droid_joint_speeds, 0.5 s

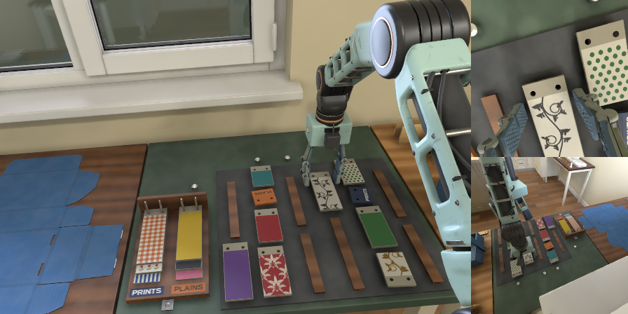R joints 15 51 -3 79 4 49 0, 594 -177 34, 1 1 -100, -34 -94 -1, 68. Torso joints 302. Camera -15 299 703, 73 -28 -62, -40 -91 -5

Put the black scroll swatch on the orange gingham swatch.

[0.00, 0.00, 0.00, 0.00, 0.00, 0.00, 0.00, 0.67, 0.000]
